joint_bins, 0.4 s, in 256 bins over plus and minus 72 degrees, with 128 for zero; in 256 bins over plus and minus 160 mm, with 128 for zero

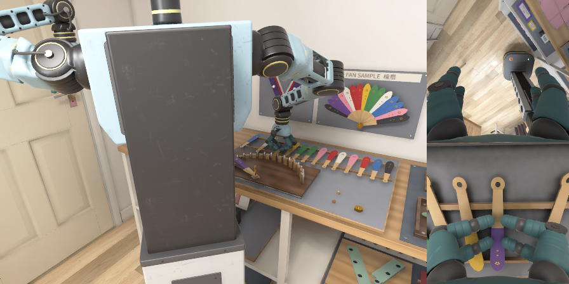R joints 46 62 -73 73 77 -63 -33, 458 -441 793, 0 0 -100, 72 69 0, 6, tips 19 -11 109, 19 11 109, -19 13 109, -19 -14 109. L joints 147 77 -125 123 -69 101 -45, 362 307 1165, 0 0 -100, 0 -100 0, 112, tips 19 66 131, 19 -66 131, -19 -66 131, -19 66 131. Torso joints 768. Base. Camera -574 8 1322, 91 -13 -40, -16 -99 -5

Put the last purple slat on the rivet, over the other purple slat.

130 134 129 139 127 124 129 0 128 129 127 128 128 128 128 128 128 128 128 128 128 128 128 128 128 128 128 255 128 128 128 128 128 128 128 128 128 128 128 128 128 128 128 128
